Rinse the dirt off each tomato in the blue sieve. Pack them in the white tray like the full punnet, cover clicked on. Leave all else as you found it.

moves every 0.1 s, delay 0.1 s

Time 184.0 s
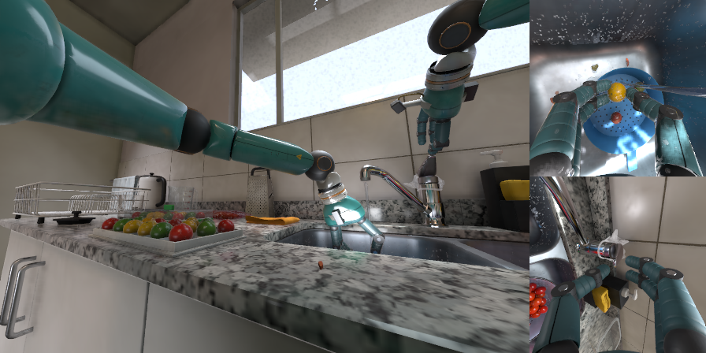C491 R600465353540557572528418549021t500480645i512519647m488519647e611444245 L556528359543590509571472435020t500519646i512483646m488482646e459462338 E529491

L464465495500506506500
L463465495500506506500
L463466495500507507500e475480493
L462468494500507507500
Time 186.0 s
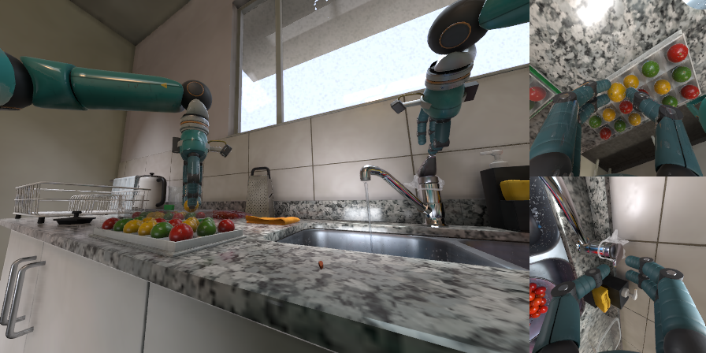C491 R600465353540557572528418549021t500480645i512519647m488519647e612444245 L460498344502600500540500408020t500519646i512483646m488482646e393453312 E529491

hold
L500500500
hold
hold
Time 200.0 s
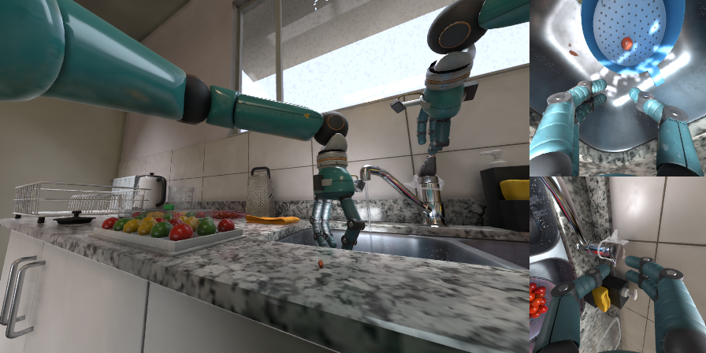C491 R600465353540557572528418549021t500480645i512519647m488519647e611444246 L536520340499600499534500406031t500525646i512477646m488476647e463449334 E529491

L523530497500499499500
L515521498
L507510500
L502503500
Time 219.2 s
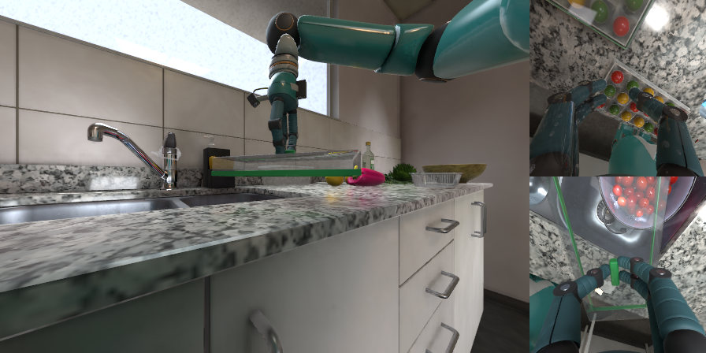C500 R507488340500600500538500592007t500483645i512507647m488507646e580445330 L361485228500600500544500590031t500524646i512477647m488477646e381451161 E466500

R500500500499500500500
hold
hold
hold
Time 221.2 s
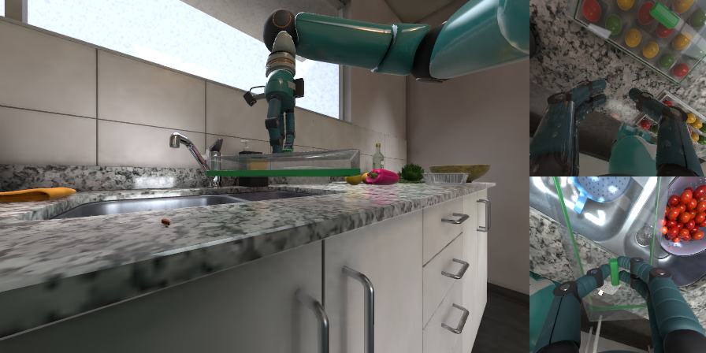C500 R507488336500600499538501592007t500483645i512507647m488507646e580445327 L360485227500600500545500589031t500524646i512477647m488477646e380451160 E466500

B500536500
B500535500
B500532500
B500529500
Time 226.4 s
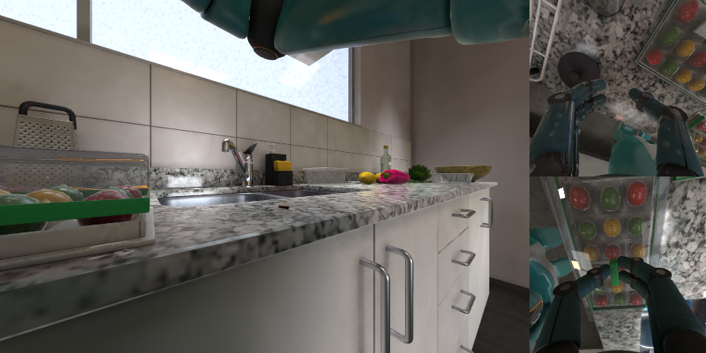C500 R448491274500600500447500585007t500483645i512507647m488507646e507436321 L365483229500600500544500590031t500524646i512477647m488477646e385448161 E466500

hold
R500502500
R500504500
R500506500
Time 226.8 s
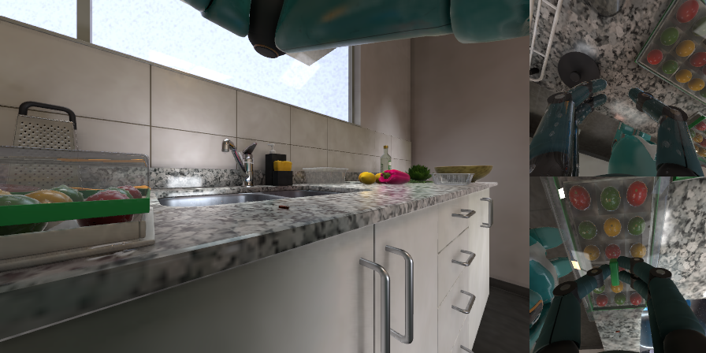C500 R448492274500600500447500585007t500483645i512507647m488507646e507437321 L365483229500600500544500590031t500524646i512477647m488477646e385448161 E466500

R500506500
R500506500
R500506500
R500506500
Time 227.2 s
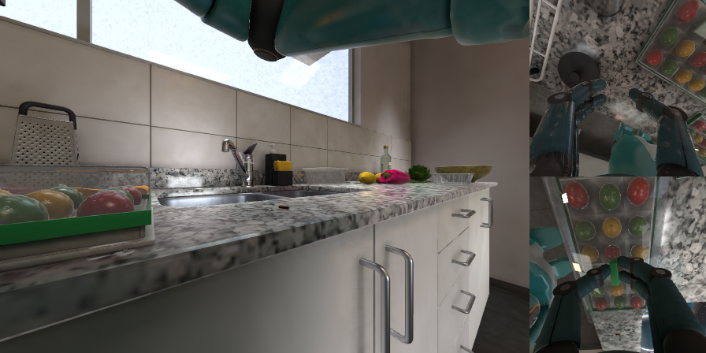C500 R448494274500600500447500585007t500483645i512507647m488507646e507438321 L365483229500600500544500590031t500524646i512477647m488477646e385448161 E466500

R500505500
R500500500
hold
hold
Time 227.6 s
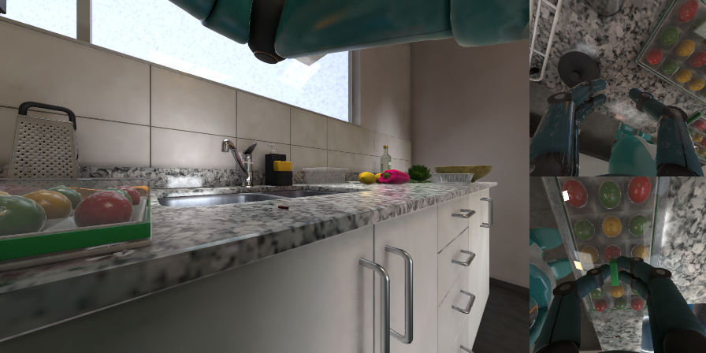C500 R448495274500600500447500585007t500483645i512507647m488507646e507438322 L365483229500600500544500590031t500524646i512477647m488477646e385448161 E466500

hold
hold
hold
hold
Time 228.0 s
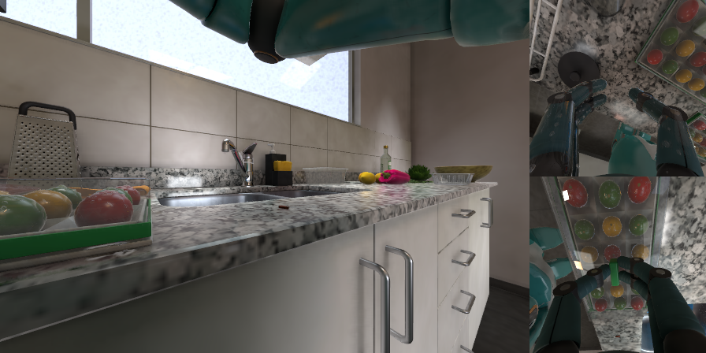C500 R448495274500600500447500585007t500483645i512507646m488507646e507438322 L365483229500600500544500590031t500524646i512477647m488477646e385448161 E466500

R499502500
R499505500
R500508500
R500511500
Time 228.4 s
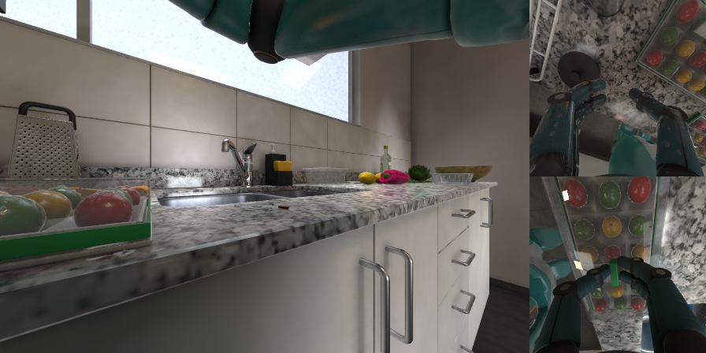C500 R448495274500600500447500585007t500483645i512507646m488507646e507438322 L365483229500600500544500590031t500524646i512477647m488477646e385448161 E466500

R499513500
R500514500
hold
R499514500
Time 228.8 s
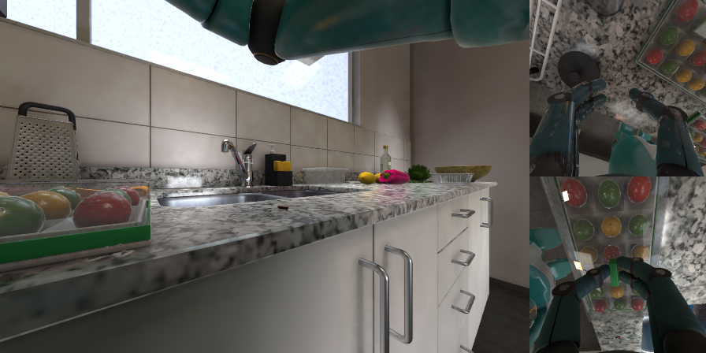C500 R448495274499600500447500585007t500482644i512506646m488507646e506439322 L365483229500600500544500590031t500524646i512477647m488477646e385448162 E466500

hold
hold
R499508500
R499504499
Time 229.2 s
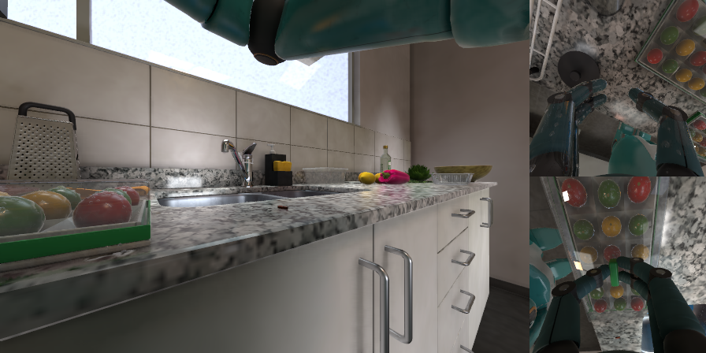C500 R448495274499600500447500585007t500482644i512506646m488507646e506439322 L365483229500600500544500590031t500524646i512477647m488477646e385449162 E466500

R499500499
R500497499
hold
hold
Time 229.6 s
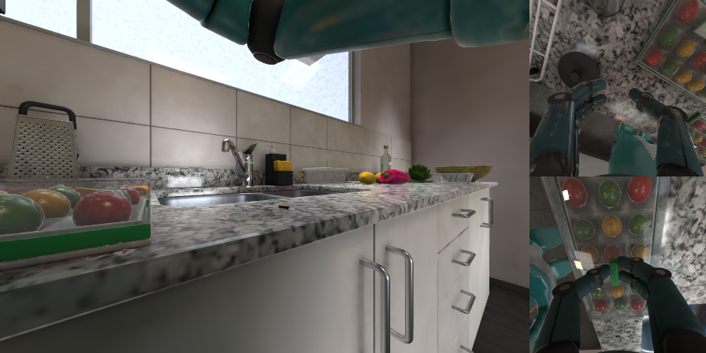C500 R448495274500600500447500585007t500483645i512507647m488507646e506439322 L365483229500600500544500590031t500524646i512477647m488477646e385448161 E466500

hold
hold
R499499501t500509497i500492497m500493497
Rt500503499i500497499m500498499
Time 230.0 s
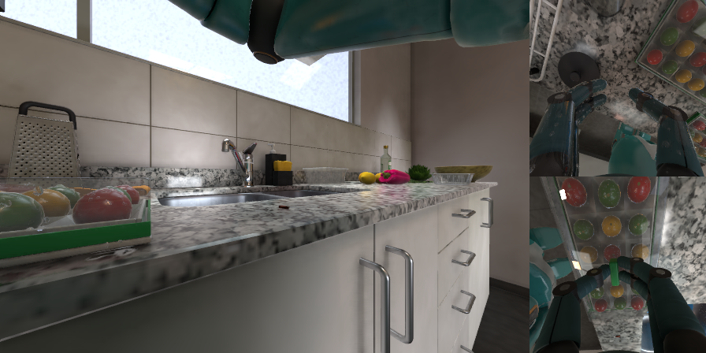C500 R448495274500600500447500585007t500483645i512507647m488507646e507438322 L365483229500600500544500590031t500524646i512477647m488477646e385448161 E466500

R500500500t500499500i500501500m500501500
Rt500498500i500502500m500502500
Rt500497500i500503500m500503500
Rt500496500i500504500m500504500
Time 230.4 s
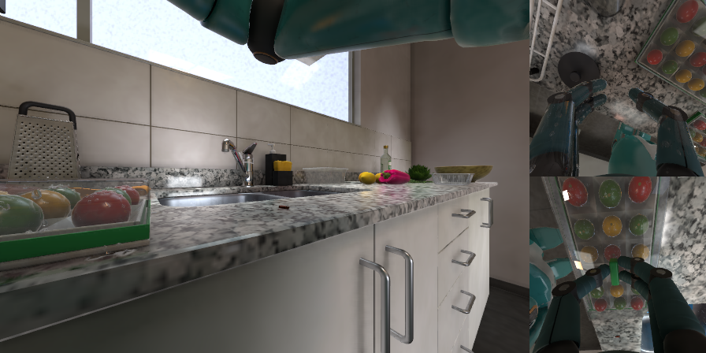C500 R448495274500600500447500585011t500481645i512509647m488509647e507439322 L365483229500600500544500590031t500524646i512477647m488477646e385448161 E466500

Rt500492500i500514499m500513500
R500500500t500495500
Rt500499500m500510500
Ri500505500
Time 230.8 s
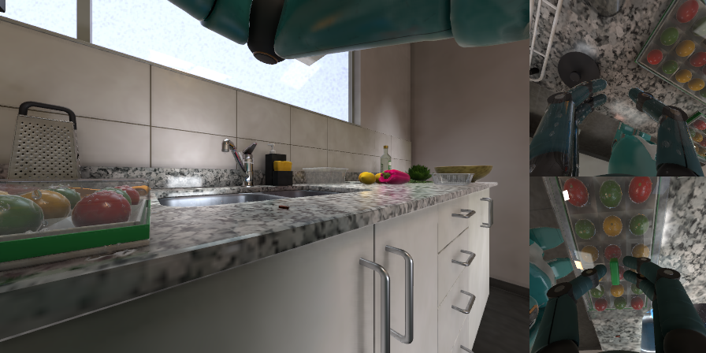C500 R448495274500600500447500585026t500474645i512518646m488518646e507439322 L365483229500600500544500590031t500524646i512477647m488477646e385448161 E466500

hold
hold
R500498500
R500488500
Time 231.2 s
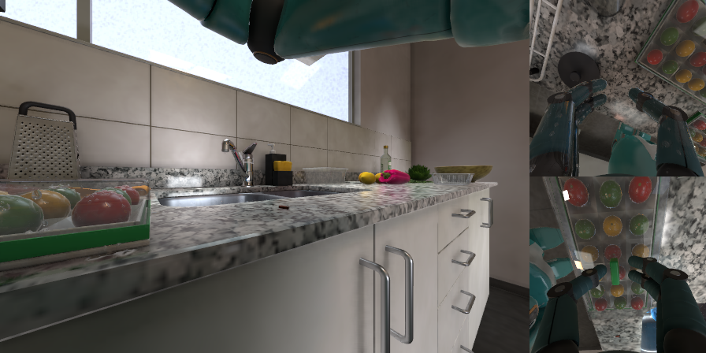C500 R448495274500600500447500585030t500476645i512523646m488523647e507438322 L365483229500600500544500590031t500524646i512477647m488477646e385448161 E466500

R500475500
R501462500
R501456500
R500461500
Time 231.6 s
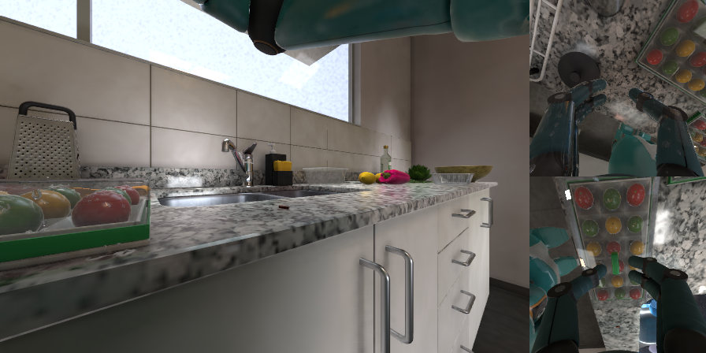C500 R448485274500600500447500585030t500476645i512523646m488523647e508434320 L365483229500600500544500590031t500524646i512477647m488477646e385448161 E466500

R500471500e503485492
R500485500
hold
hold
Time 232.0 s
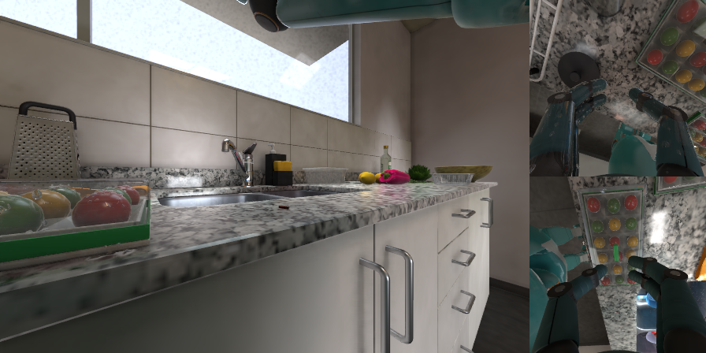C500 R448472274500600500447500585030t500476645i512523646m488523647e509428317 L365483229500600500544500590031t500524646i512477647m488477646e385448161 E466500

hold
hold
hold
hold
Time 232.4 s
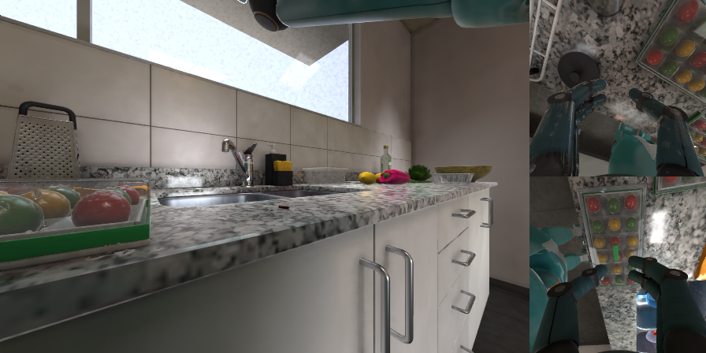C500 R448472274500600500447500585030t500476645i512523646m488523647e509428317 L365483229500600500544500590031t500524646i512477647m488477646e385448161 E466500

hold
hold
hold
hold
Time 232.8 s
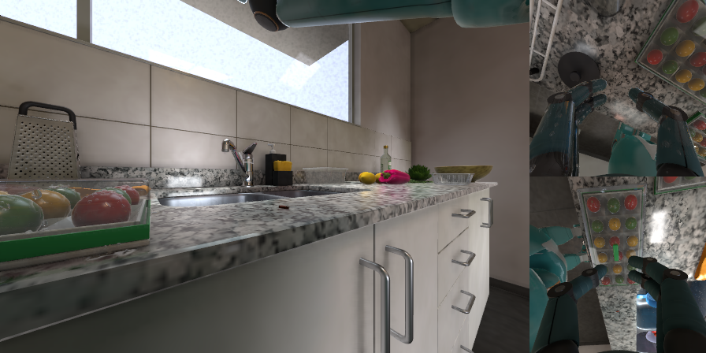C500 R448472274500600500447500585030t500476645i512523646m488523647e509428317 L365483229500600500544500590031t500524646i512477647m488477646e385448161 E466500

hold
hold
hold
hold
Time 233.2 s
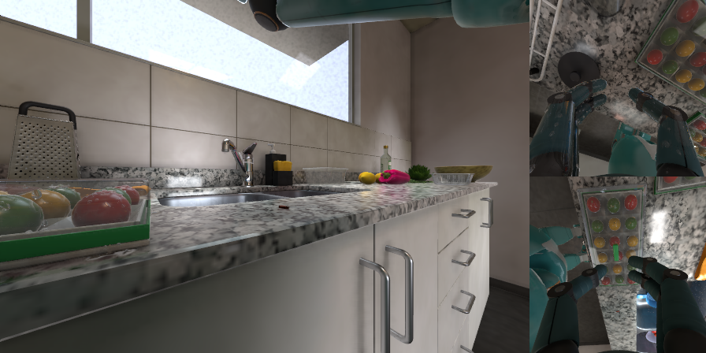C500 R448472274500600500447500585030t500476645i512523646m488523647e509428317 L365483229500600500544500590031t500524646i512477647m488477646e385448161 E466500

hold
hold
hold
hold
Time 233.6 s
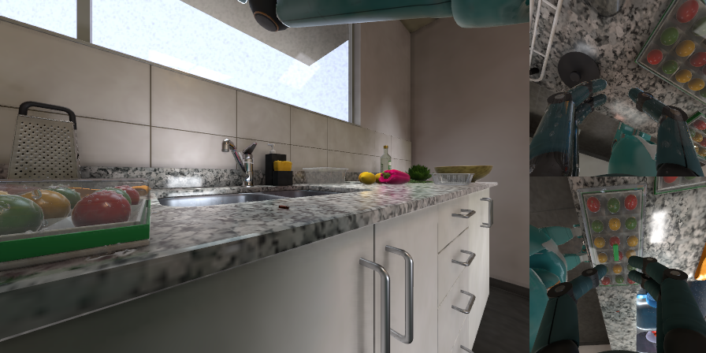C500 R448472274500600500447500585030t500476645i512523646m488523647e509428317 L365483229500600500544500590031t500524646i512477647m488477646e385448161 E466500

hold
hold
hold
hold
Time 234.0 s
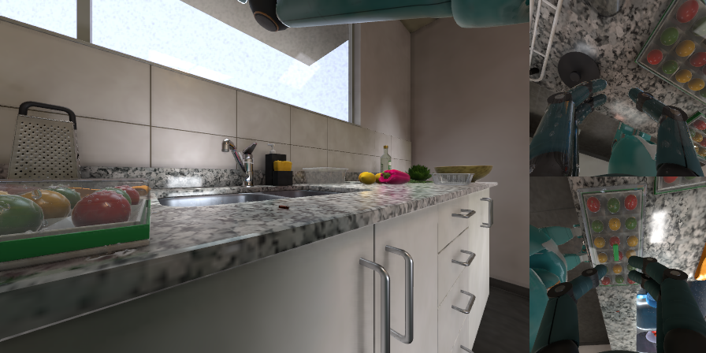C500 R448472274500600500447500585030t500476645i512523646m488523647e509428317 L365483229500600500544500590031t500524646i512477647m488477646e385448161 E466500

done
